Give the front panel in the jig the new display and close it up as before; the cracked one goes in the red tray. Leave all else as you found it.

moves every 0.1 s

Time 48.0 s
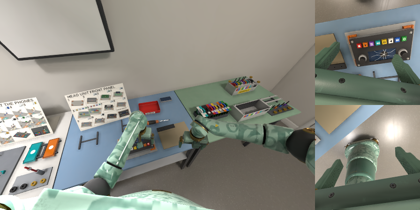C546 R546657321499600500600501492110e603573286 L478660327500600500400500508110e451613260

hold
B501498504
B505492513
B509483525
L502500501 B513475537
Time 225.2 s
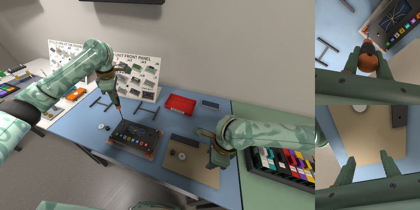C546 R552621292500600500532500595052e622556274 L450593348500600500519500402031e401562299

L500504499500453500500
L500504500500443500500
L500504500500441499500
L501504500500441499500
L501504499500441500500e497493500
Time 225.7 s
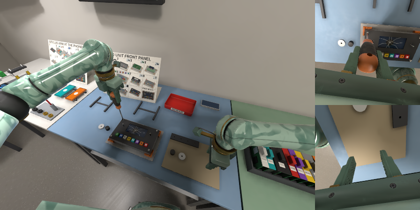C546 R553621292500600500532500595052e622556274 L450594348500600500593501464031e398554299

L501503500500441499500e497492500
L501503500500440499500
L501503500500441499500
L501503500500442499500
L501503500500442499500
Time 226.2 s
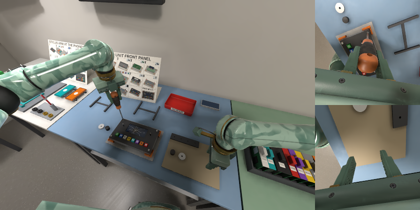C546 R552621292500600500532500595052e622556274 L450594348499600500573501568031e397547299

L500503500500441498500
L500503500500441498500
L501503500500441499500
L501503500500440499500
L501503500501440499500
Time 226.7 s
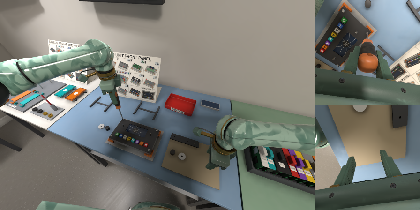C546 R552621292500600500532500595052e622556274 L449594348499600499470500596031e396540299

L501503500501441499500
L501503500501442499500
L501503500501441499500
L500503500501441499500
L500503500501441499500
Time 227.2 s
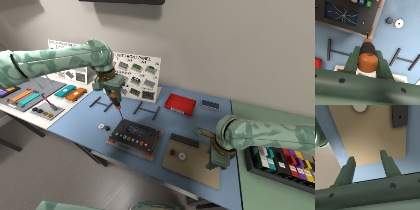C546 R552621292500600500532500595052e622556274 L449593348499600500401499515031e396534299

L500503500500441499500
L500503500500441499500
L500503499500445499500
L500503499501466499500
L501503500500489499500
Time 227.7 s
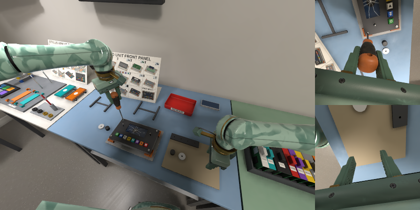C546 R552621292500600500532500595052e622556274 L449593348499600500431500428031e397528299

L500503500500498499500
hold
hold
L500498500500504499500
L500494499500511499500
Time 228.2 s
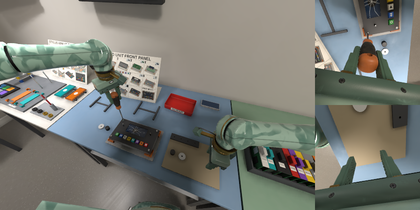C546 R552621292500600500532500595052e622555274 L449593347500600500430500428031e397528299

L500493499500529500500
L500497499500548500500
L500499500500556500500
L500500500501557500500
L500500500501557500500
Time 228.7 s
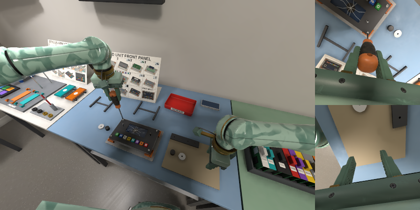C546 R553621292500600500532500595052e622555274 L450592347500600500400500505031e395533298

L500499500500557501500
L500499500500557501500
L500500500500558500500
L499500499500558500500
L500499499501557500500
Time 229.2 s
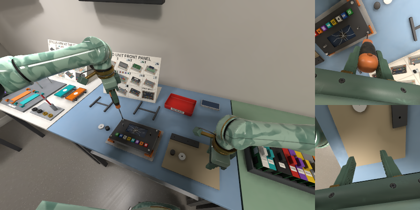C546 R553621292500600500532500595052e622555274 L449592347500600500460500591031e395539299

L500499499501557500500
L500500499500557500500
L500500499500557500500
L500499500501557500500
L501499500501558500500
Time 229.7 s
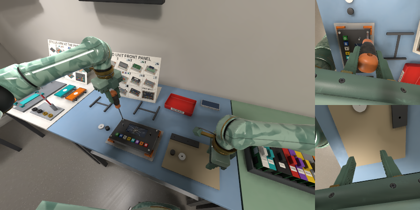C546 R553621292500600500532500595052e622555274 L449592347500600500563500578031e396546299

L501500499500558500500
L500500499500557501500
L499500499501557500500
L499499499500557500500e504517499
L499499500500557500500
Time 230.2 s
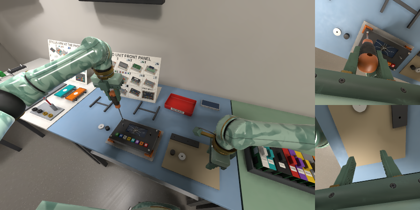C546 R553621292500600500532500595052e622555274 L449592347500600500598500479031e398554299

L500500500500558500500
L500500499500553500500
L500500499500533500500
L500499500501511500500
hold
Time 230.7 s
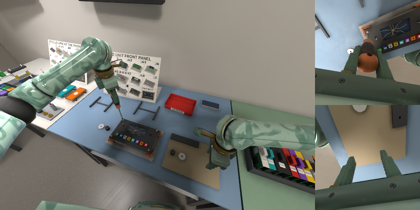C546 R553621292500600500532500595052e622555274 L449592347500600500558500419031e400559299

hold
L501501500
L501502501
L501503501
L501504500500496500500
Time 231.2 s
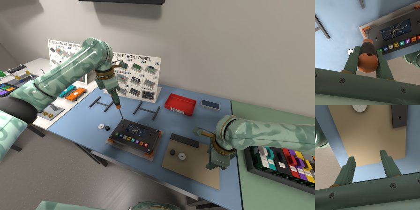C546 R552621292500600500532500595052e622555274 L450593348500600500558500419031e400560299

L500504499500476500500
L500503500500454500500
L500502500500443500500
L501502500500441500500e496490500
L501502500500441500500
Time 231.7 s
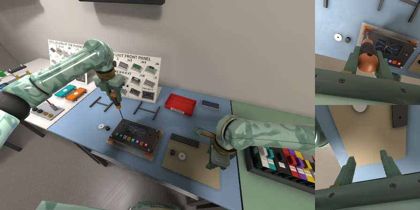C546 R553621292500600500532500595052e622556274 L450594348499600500599500485031e399555299

L501502500500440499500
L501502500500441499500
L501502500500441499500
L501502500500441499500
L501502500501441499500
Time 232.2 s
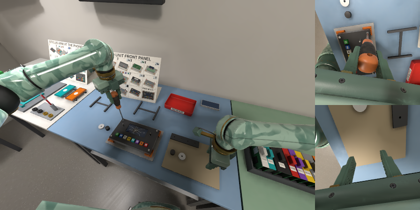C546 R552621292500600500532500595052e622556274 L450593348499600499556501583031e397547300

L501502500501441499500
L501502500501441499500
L501502500501441499500
L501502501501441499500
L501502501501441498500
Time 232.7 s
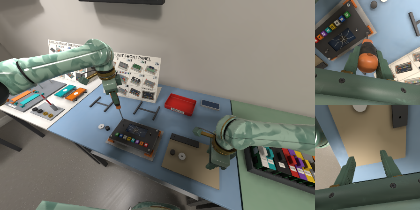C546 R552621292500600500532500595052e622556274 L450593348499600499450500586031e396540300

L500502500501441499500
L501502500501442499500
L501502500501441499500
L501502500501441499500
L500502500501441499500
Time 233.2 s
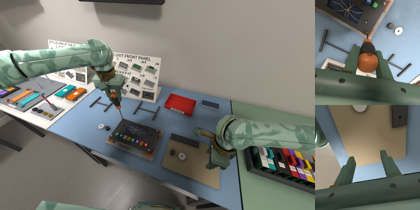C546 R552621292500600500532500595052e622556274 L449593348499600499400499492031e396533299

L500502500501442499500
L501502500501445500500
L501502500501465500500
L500502500501488499500
hold
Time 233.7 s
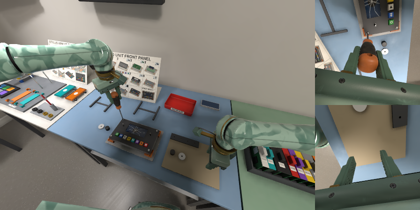C546 R552621292500600500532500595052e622556274 L449593348499600500432499426031e397529299

hold
L500498500500504500500
L500494499500511500500
L500494499501530500500
L500497499500548500500
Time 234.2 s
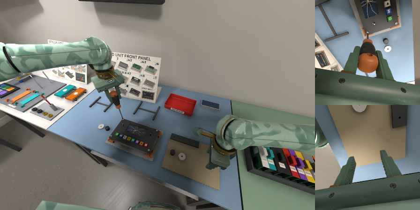C546 R552621292500600500532500595052e622555274 L449592347500600501417500444031e396529298

L500499500500556500500
L500499501500558500500
L500500500500558500500
L500500500500557500500
L500499500501558500500
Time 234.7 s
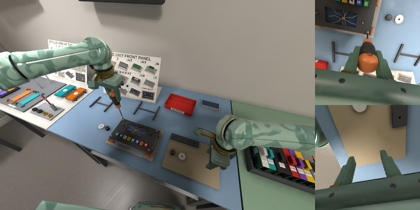C546 R553621292500600500532500595052e622555274 L449592348500600500412500547031e395536299

L501499500501558500500
L501500499500558500500
L501500499500557501500
L500500500501558501500
L500499500501557500500
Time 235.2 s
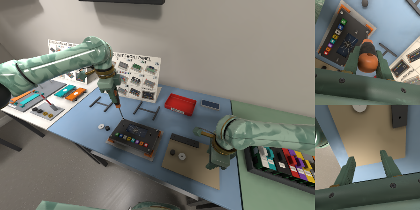C546 R553621292500600500532500595052e622555274 L450592348500600500503500600031e396543299

L500499499500557500500
L500500499500558500500e504517501
L501500499500558500500
L500500500500557500500
L500499500501557500500
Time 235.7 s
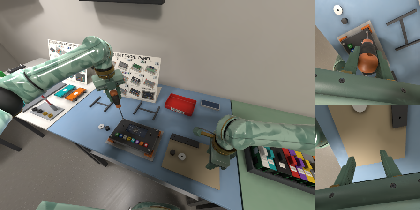C546 R552621292500600500532500595052e622555274 L450592348500600499590500543031e398551299

L500499499501557500500
L500499499501558500500
L500500500500557500500
L500500500500557501500
L500500500500553501500
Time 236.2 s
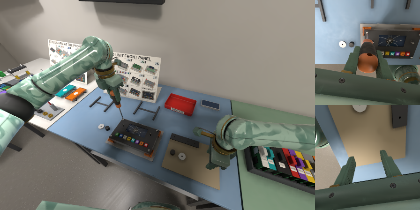C546 R553621292500600500532500595052e622555274 L450592348500600500579500439031e400558299

L500503500500533500500
L500506499500507500500
L500505499500477500500
L500503500500453500500
L501502500500443500500
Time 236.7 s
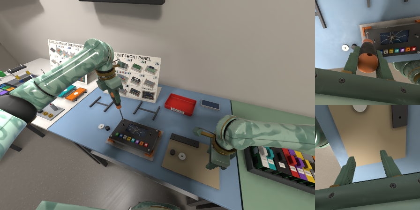C546 R553621292500600500532500595052e622556274 L450593348499600499583500445031e400558299

L501502500501441499500
L500502500500442499500
L501502500500441499500
L501502500500441499500e496492499
L501502500500441499500
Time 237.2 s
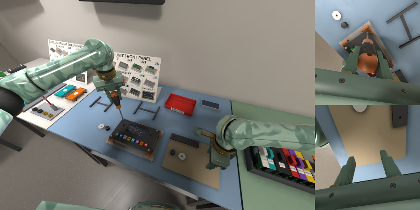C546 R553621292500600500532500595052e622556274 L450593348499600500586501550031e398550300

L501502500500440499500
L501502500501441499500
L502502500501441499500
L501502501501441498500
L501502501501441498500
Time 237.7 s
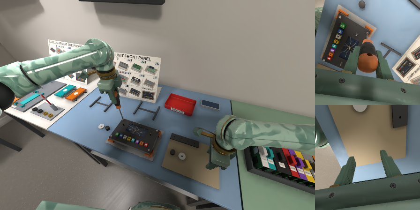C546 R552621292500600500532500595052e622556274 L450593348499600499492501600031e397543300

L501502501501441498500
L501502501501441499500
L501502501501441499500
L501502500502442499500
L501502500502441499500
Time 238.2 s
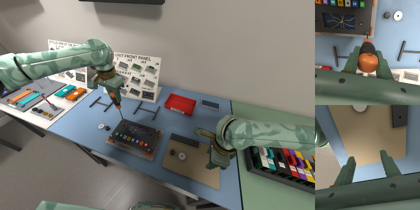C546 R552621292500600500532500595052e622555274 L450593348499600499407499537031e396536300

L500502501501440499500
L500502501501441499500
L500502500501440499500
L500502500501445499500
L501503500501466499500
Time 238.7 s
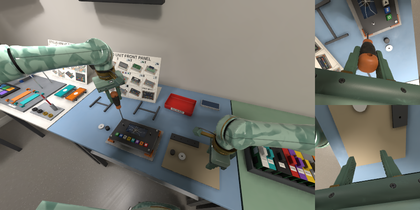C546 R552621292500600500532500595052e622555274 L449593348499600499425499434031e397530299

hold
L500503500501498499500
hold
L500502500
L500498499501504500500
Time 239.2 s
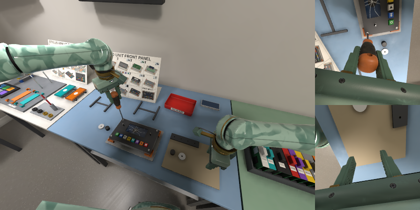C546 R553621292500600500532500595052e622555274 L450593348500600500432499426031e397529299

L500494499501511500500
L499493499500529499500
L500497499500548500500
L500500500500556500500
L501500501500558500500
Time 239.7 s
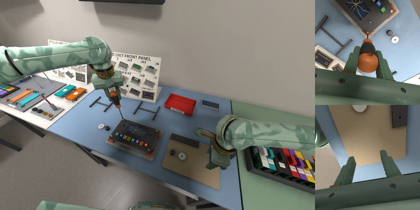C546 R553621292500600500532500595052e622555274 L450591348500600500401500483031e396532299

L500499500501557500500
L500499500501557500500
L500499500500558501500
L501500500500558501500
L501500500500558500500
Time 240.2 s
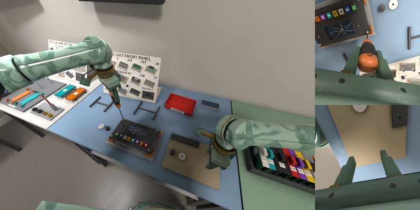C546 R553621292500600500532500595052e622555274 L450591348500600500440500580031e396539299

L500500499500557500500
L500499499501557500500e501516500
L501499500501558500500
L500500500500557500500
L500500499500557500500
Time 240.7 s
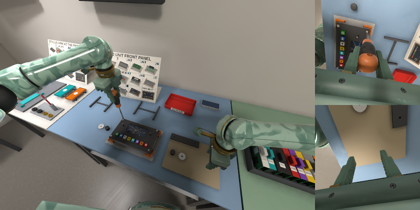C546 R552621292500600500532500595052e622555274 L450591348500600500545500589031e397547299

L500499499501557500500
L500499499501557500500
L500500500500557500500
L500500500500557500500e506516500
L500499500500557500500
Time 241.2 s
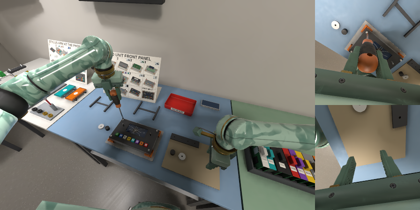C546 R553621292500600500532500595052e622555274 L450591348500600499600500501031e399554299

L500499499501557500500
L500500499501558500500
L500501500500553501500e503506500
L500504500500534501500e500500500
L500506500500507500500e498499499
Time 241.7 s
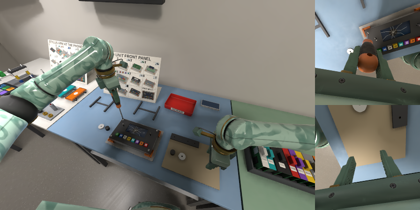C546 R552621292500600500532500595052e622555274 L450592348499600500559500419031e401559299

L500505499500477499500
L500503500501453500500
L501502500500443500500
L501502500500440500500
L501502500500440499500
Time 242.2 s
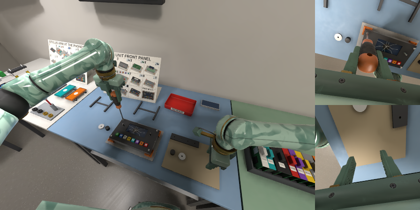C546 R552621292500600500532500595052e622556274 L450593348499600499599501486031e398553300

L501502500501440499500e496494499
L501502500500440499500
L501502500500441499500
L501502500501440499500
L502502500501440499500
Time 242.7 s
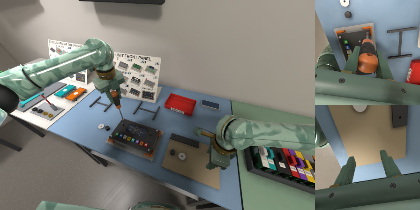C546 R552621292500600500532500595052e622555274 L450593348499600500556501583031e397546300

L501502501501440498500
L501502501501441498500
L501502501501441498500
L501502501501440499500
L501502501501440499500
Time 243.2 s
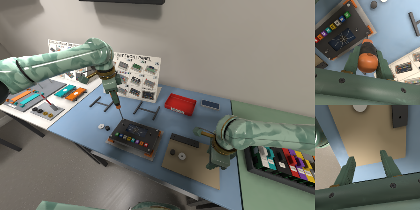C546 R553621292500600500532500595052e622555274 L450593348499600499450500586031e397539300

L501502501502441499500
L501502500502441499500
L501502501502440499500
L501502501501440499500
L500502501501440499500
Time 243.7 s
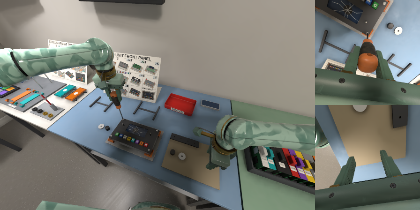C546 R552621292500600500532500595052e622555274 L450593348499600499400499493031e397532300

L500502500502440499500
L500502500502445499500
L500503501501466499500
L501503501501487499500
hold
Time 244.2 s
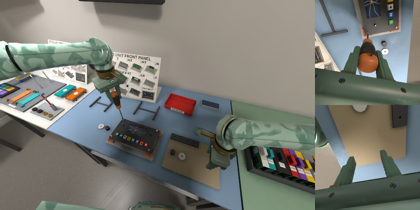C546 R552621292500600500532500595052e622555274 L450593348499600499432499427031e397528299

hold
L500498499501503499500
L499494498501511499500
L499493499501529499500
L500497499500547500500
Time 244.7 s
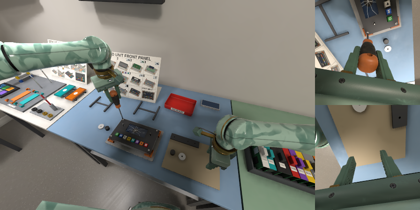C546 R552621292500600500532500595052e622555274 L449591347500600500418500443031e396528298

L501499500500556500500
L501500500500557500500
L500500500501558500500
L500499500501558500500
L500499500500557501500
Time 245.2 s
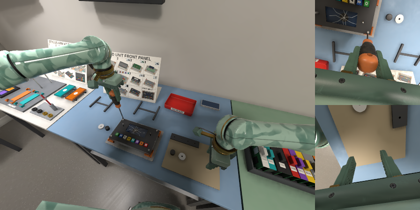C546 R553621292500600500532500595052e622555274 L450591348501600500412500547031e395535299

L500500500500557501500
L501500500501557500500
L500499500501557500500
L500499499500558500500
L501500499500558500500
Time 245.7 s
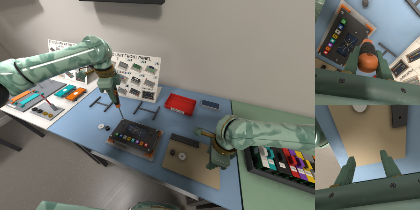C546 R553621292500600500532500595052e622555274 L450591348501600500501500600031e396542299

L501500500501558501500
L500499500501557501500
L500499499500558500500e503516500
L500500499500558500500
L500500500500557500500
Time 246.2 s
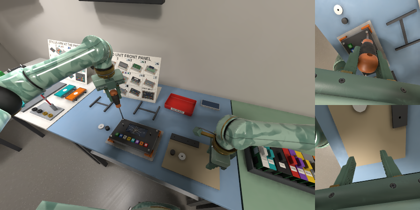C546 R553621292500600500532500595052e622555274 L450591348500600500590500543031e397550299

L500499500500557500500
L500499499500557500500
L500500499501557500500
L500500500501557500500
L500500500500554500500
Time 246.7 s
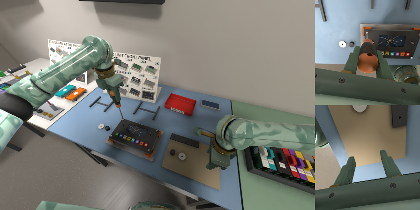C546 R553621292500600500532500595052e622555274 L450591348500600500579500439031e400557299

L500503500500533500500
L500506500500507500500
L500506499500477500500
L500504499500453500500
L500503500500442500500
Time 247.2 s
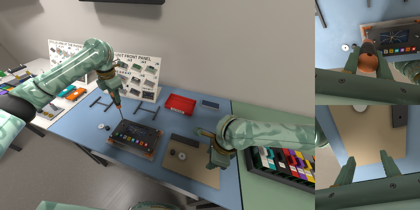C546 R553621292500600500532500595052e622555274 L450593348499600500583500445031e400557299

L501502500500441499500
L501502500500441499500
L501502500500440499500
L501502500500440499500e497493499
L502502500500441499500
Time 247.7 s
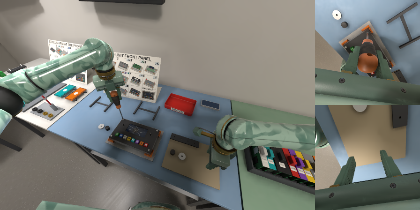C546 R553621292500600500532500595052e622555274 L450593348499600499586501552031e398550300

L502502500501442499500
L501502500501440499500
L501502500501440498500
L501502501501441498500
L501502501501440498500
